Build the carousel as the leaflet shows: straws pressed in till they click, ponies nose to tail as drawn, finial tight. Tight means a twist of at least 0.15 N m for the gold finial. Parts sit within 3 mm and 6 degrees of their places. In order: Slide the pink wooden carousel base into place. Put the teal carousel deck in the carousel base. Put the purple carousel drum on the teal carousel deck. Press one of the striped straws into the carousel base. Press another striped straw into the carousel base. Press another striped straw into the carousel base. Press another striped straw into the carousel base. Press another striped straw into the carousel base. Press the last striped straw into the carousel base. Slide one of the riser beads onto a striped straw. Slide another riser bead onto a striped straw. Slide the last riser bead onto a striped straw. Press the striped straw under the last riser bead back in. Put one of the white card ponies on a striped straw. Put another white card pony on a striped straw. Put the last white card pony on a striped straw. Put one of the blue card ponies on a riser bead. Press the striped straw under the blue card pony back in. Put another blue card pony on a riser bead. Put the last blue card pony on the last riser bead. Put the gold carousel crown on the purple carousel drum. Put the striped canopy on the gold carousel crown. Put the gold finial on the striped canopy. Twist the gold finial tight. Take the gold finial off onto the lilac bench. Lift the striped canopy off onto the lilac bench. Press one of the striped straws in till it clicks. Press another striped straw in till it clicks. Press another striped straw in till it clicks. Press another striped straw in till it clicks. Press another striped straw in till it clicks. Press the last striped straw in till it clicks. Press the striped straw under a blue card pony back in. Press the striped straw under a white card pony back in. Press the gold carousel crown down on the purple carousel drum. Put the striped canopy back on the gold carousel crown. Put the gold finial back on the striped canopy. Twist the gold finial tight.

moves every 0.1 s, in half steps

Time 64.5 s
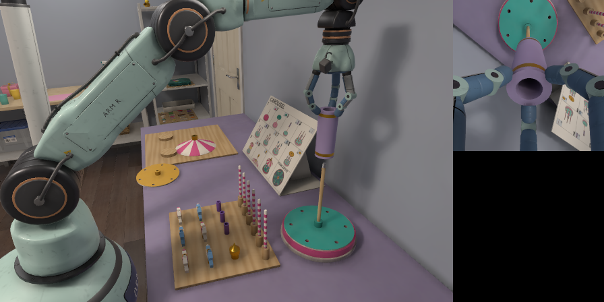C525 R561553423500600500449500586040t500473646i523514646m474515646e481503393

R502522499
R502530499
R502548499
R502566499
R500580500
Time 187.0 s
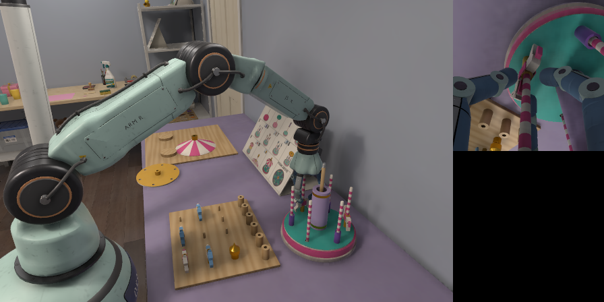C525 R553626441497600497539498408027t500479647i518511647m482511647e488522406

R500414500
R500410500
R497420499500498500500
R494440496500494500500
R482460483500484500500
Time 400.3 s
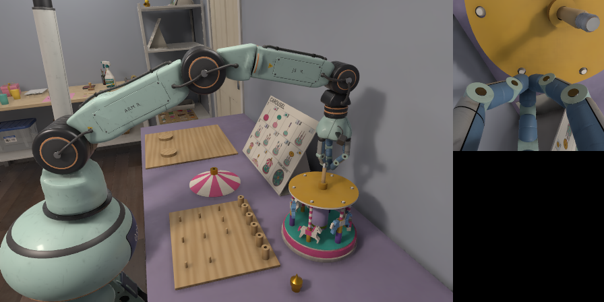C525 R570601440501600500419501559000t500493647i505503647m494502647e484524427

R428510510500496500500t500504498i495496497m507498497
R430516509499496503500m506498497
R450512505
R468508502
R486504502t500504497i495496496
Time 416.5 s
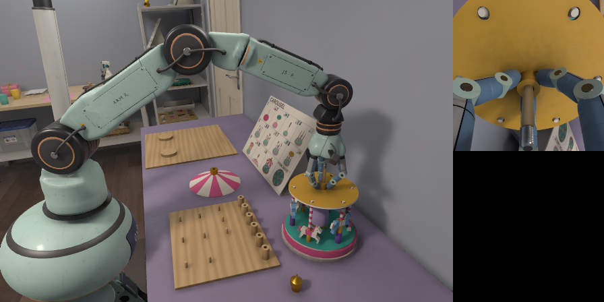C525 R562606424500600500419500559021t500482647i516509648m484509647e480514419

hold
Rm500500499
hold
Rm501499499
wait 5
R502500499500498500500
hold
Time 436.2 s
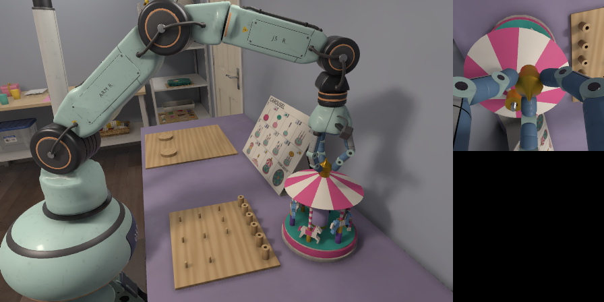C525 R557583408500600500411501546025t500480646i518511646m484510646e472503412

R528464586501456502500
R518476566502468499500i493494496m506495497
R511490543502480499500
R506498526
R504500509500498500500
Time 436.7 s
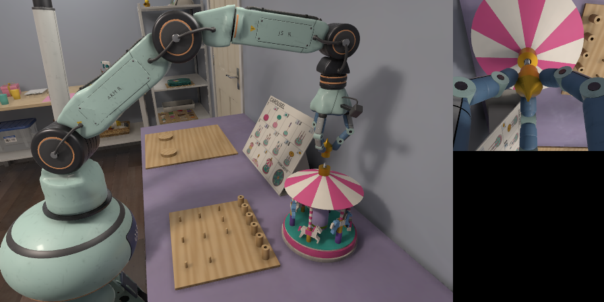C525 R562578424500600500402500521025t500479646i518511646m483510646e475508419

hold
hold
R500506500
R501512502
R501516502i494494497
R501518502
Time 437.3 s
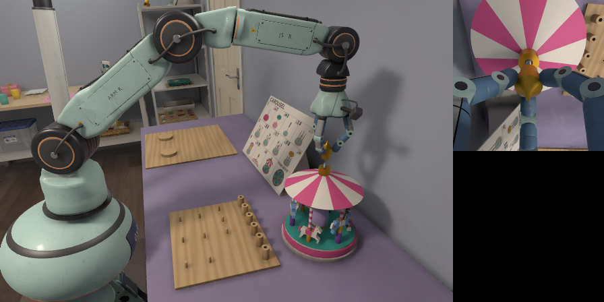C525 R562580424500600500402500521025t500479646i518511646m483510646e476508419

R500520500
R500518500
R500516500
R500512500
R500508500
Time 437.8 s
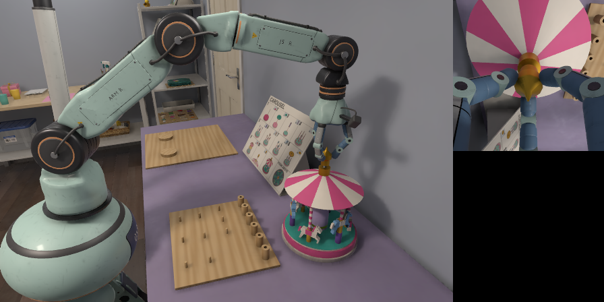C525 R562584424500600500402500521025t500479646i518511646m483510646e476509419

hold
hold
R500498500
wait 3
R500500500t500507497i494493496m505495497
R500502500500502500500
R500504500500508500500
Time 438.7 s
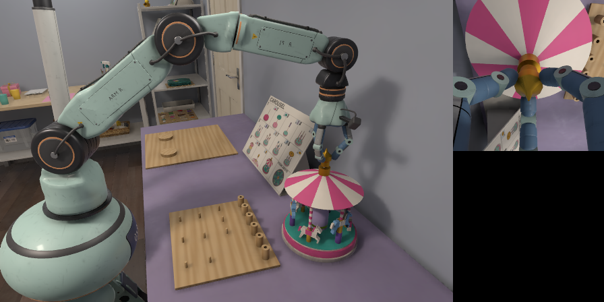C525 R562585424500600500402500522025t500479646i519510646m484509646e476509419

R500504500500530500500
R500504500500562500500
R500504500500588500500
R500504500500600500500
R500502500501604502500
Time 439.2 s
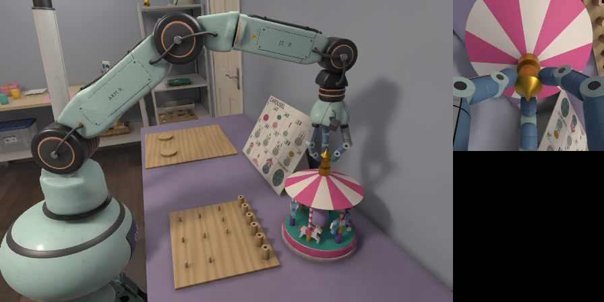C525 R562585424501600500432500573025t500479646i519509646m484509646e476509419

R500502500501606502500i493495497m504495498
R500502500500606500500
R498502501500606500500
R498502501501604502500
R498502501501604502500
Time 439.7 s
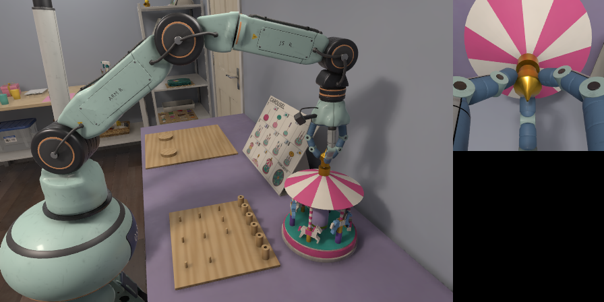C525 R562585424500600500523500597025t500479646i518510646m483509646e476509419

R498502501500604500500
R498502501500604500500
R498502501501606502500
R499500503501606502500
R497502503500604500500
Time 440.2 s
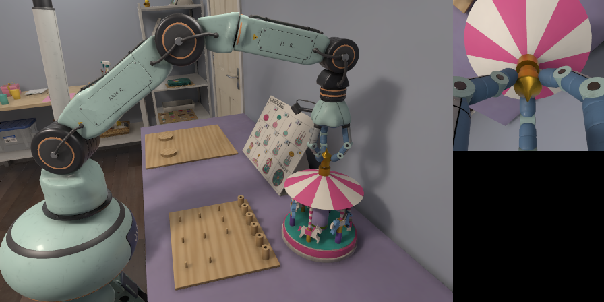C525 R562585424500600500593500536025t500479646i518510646m483509646e476509419

R497502503500604500500
R499502503500606500500
R499502503500604500500
R500500504500602500500
R500502504500604500500t500508497i496493497
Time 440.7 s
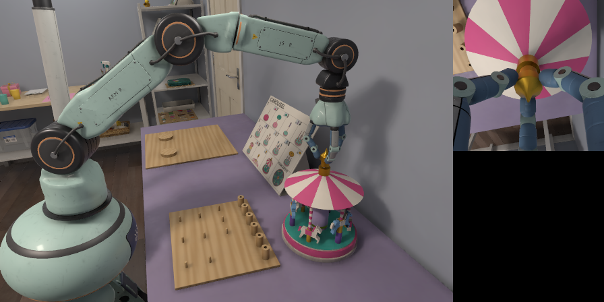C525 R562585423500600500582500443025t500479646i517511646m482509646e476509419

R500502504500604500500
R500502504500604500500
R502502504500606500500
R502500504500606500500
R502502504500604500500
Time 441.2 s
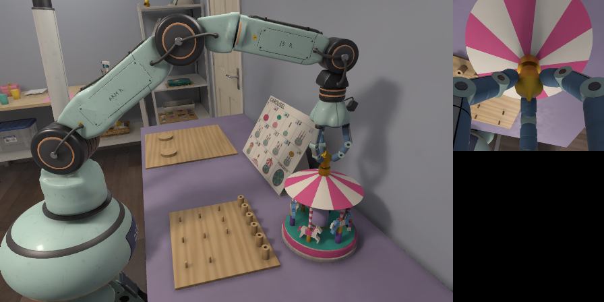C525 R562585424499600500499500400025t500480646i518511646m483510646e476509419

R501502502499604498500
R501500502499606498500
R501500502500606500500
R503502501500604500500i493494497
R502502499500604500500
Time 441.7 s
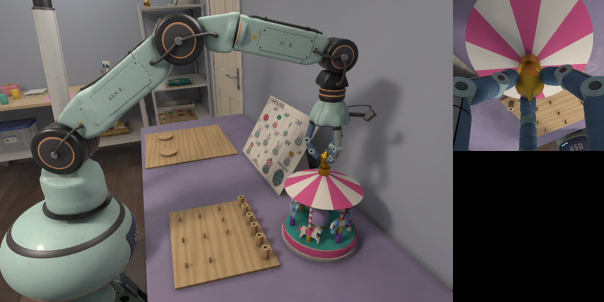C525 R562585424500600500417500444025t500480646i520510646m483509646e476509419

R500502500500582500500
R500502500500542500500
hold
R500502500
hold
Rt500503499i496497498m502498499
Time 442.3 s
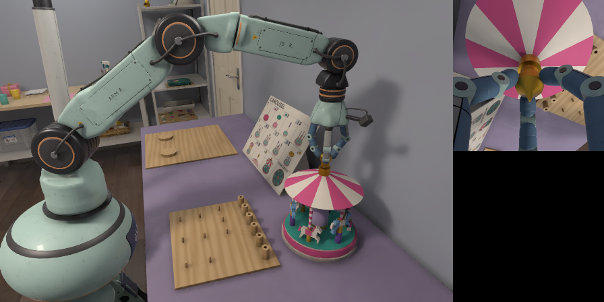C525 R562585424500600500402500479026t500479646i520511646m483509646e476509419

Rt500499500i499500500m501500500
Rt500498500i502501500m498501500
Rt500496500i504502500m496502500
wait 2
Rt500498500i500501500m497502500
hold
R500500500500490500500m498502500
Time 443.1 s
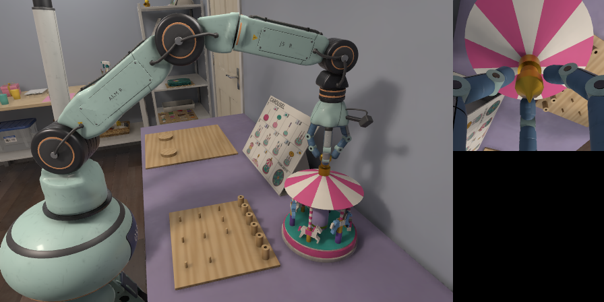C525 R562585424500600500402500479035t500475646i523513646m478511646e476509419

R500500500500474500500t500499500
R500500500500446500500
R500500500500412500500
R499500498500390500500
R499500498500380500500
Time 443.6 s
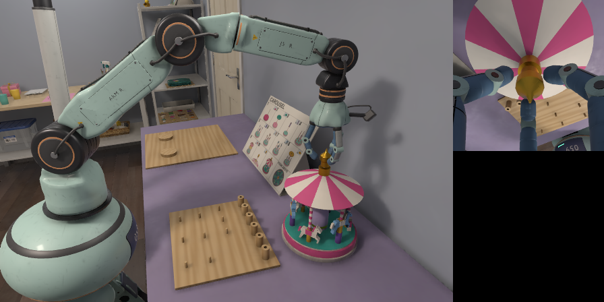C525 R562585424500600500433500426037t500474646i523513646m477513646e476509419

R502500499500380500500
R500500500502380499500
R500500500502380499500
R500500500500382500500
R500500500500382500500
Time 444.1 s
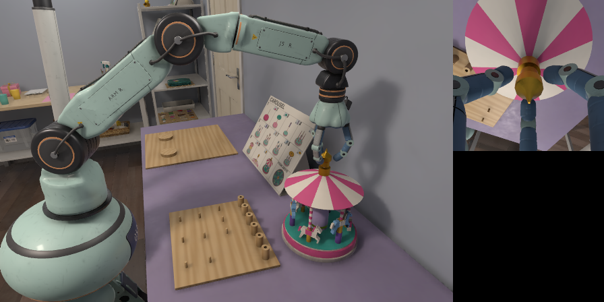C525 R562585424500600500536500407037t500474646i523513646m477513646e476509419

R500500500500380500500
R500500500500380500500
R500500500500380500500
R500500500501382502500
R500500500501382502500
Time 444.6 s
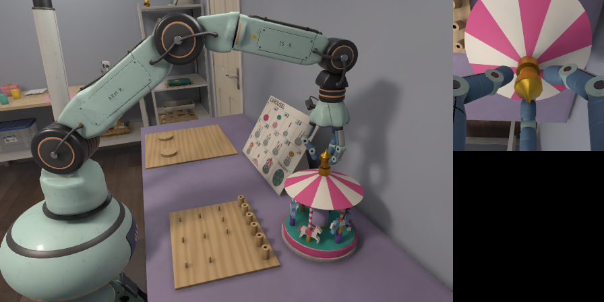C525 R562585424500600500600500492037t500474646i523513646m477513646e476509419

R500502500500380500500
R500500500500378500500
R500500500500380500500
R500500500500380500500
R500500500500380500500
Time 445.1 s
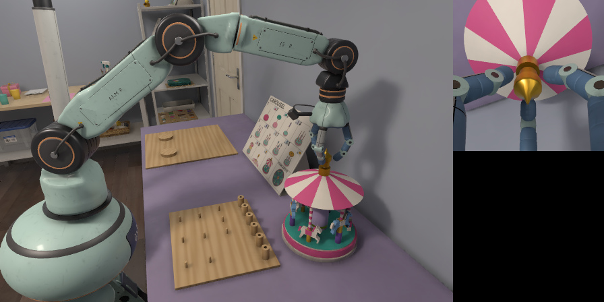C525 R562585424500600500551500586037t500474646i523513646m477513646e476509419

R500500500500380500500
R500500500500380500500
R500500500500382500500
R500500500500380500500
R500500500500380500500
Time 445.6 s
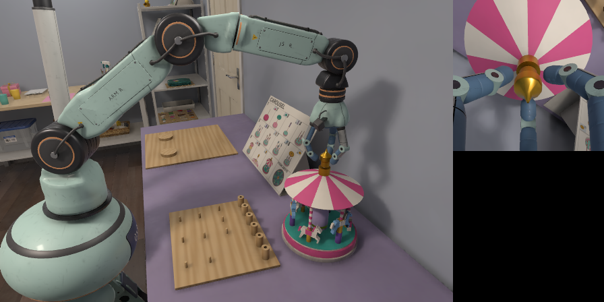C525 R562585424500600500444500583037t500474646i523513646m477513646e476509419

R500500500500380500500
R500500500500380500500
R500500500500408500500
R500500500500454500500
hold
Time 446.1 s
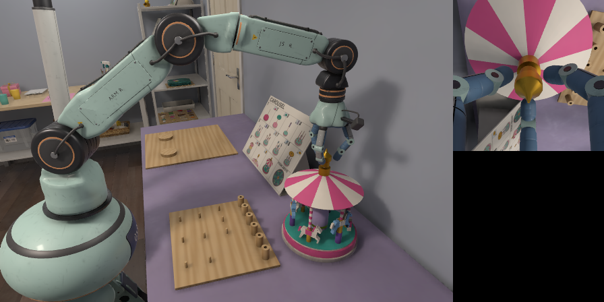C525 R562585424500600500401500511037t500474646i523513646m477513646e476509419

hold
Rt500504500i497498500m504498500
hold
Rt500504500m504498500
Rt500504500i497498500m504498500
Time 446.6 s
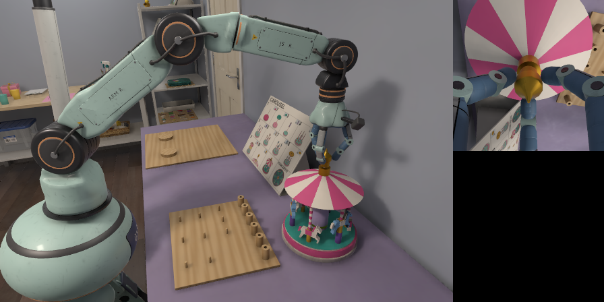C525 R562585424500600500401500511030t500477646i520511646m480511646e476509419

Rt500504500i497498500m504498500
Rt500499500i497498500m504498500
Rt500502499i498499499m502499499
Rt500505498i494497498m506496497
Rt500509497i491495496m509495495
hold
Rt500507497
R500500500500506500500
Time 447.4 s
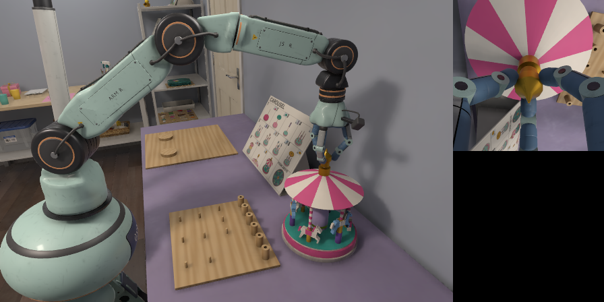C525 R562585424500600500401500512025t500480646i518510646m483510646e476509419

R500500500500518500500
R500500500500554500500m508495496
R500500500500590500500
R500500500500608500500
R500500500500610500500
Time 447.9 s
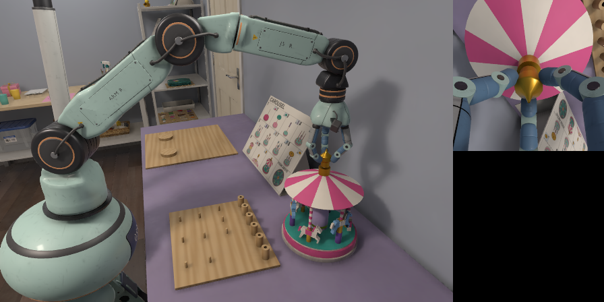C525 R562586424500600500431500572025t500480646i519510646m483510646e476509419

R500500500500612500500
R498500501500610500500
R498500501500612500500
R498500501500612500500
R498500501500612500500
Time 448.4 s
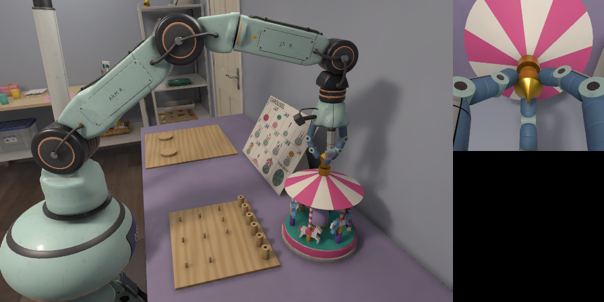C525 R562586424500600500526500597025t500479646i518510646m483510646e476509419

R498500501500612500500
R498500501500612500500
R498500501500610500500
R499500503500612500500
R501500502500612500500
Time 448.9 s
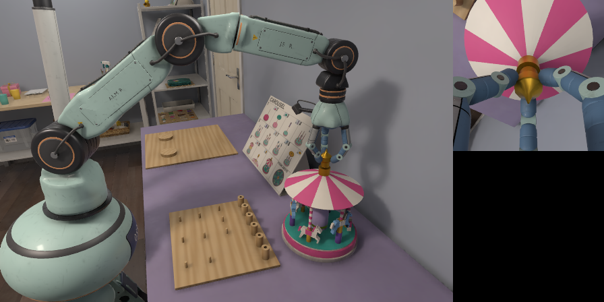C525 R562586424500600500597500526025t500480646i518510646m482510646e476509419

R501500502500612500500
R499500503500612500500
R499500503500612500500
R501500502500610500500
R501500502500612500500
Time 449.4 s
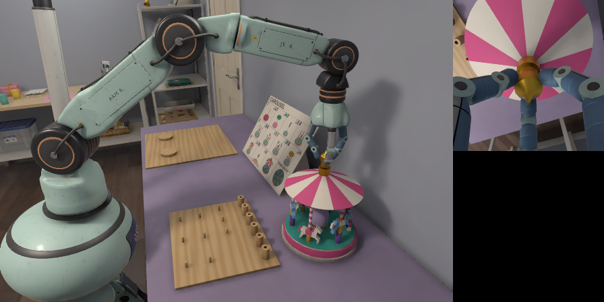C525 R562586424500600500572500430025t500480646i518510646m482510646e477509419

R501500502500610500500
R501500502500612500500
R501500502500610500500
R501500502500610500500
R501500502500612500500
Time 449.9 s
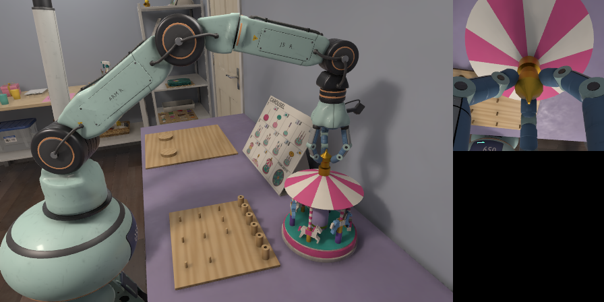C525 R562586424500600501476500403025t500480646i518510646m483510646e477509419

R500500500498610501500i492495496m508493496
R500500500498612501500
R500500500500612500500
R500500500499604498500
R500500500500578500500
